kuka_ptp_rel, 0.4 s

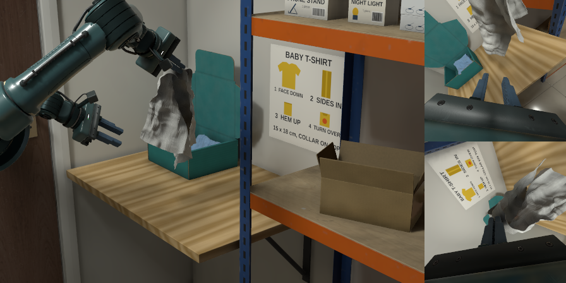R joints 129 18 -121 91 -107 41 0, 627 -19 419, 80 25 -55, -59 15 -79, 2. L joints 54 45 -68 127 16 -75 21, 508 117 218, 82 -17 -54, -52 -62 -59, 30. Torso joints 437. Base. Camera -283 -1379 754, 57 76 -31, 80 -60 -1

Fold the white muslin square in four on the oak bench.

R: PTP_REL {A1 -0.77, A2 -0.09, A3 -0.06, A4 -1.61, A5 0.60, A6 -0.62, A7 -1.56}
L: PTP_REL {A1 -2.68, A2 0.11, A3 1.84, A4 1.60, A5 -3.23, A6 4.10, A7 8.83}
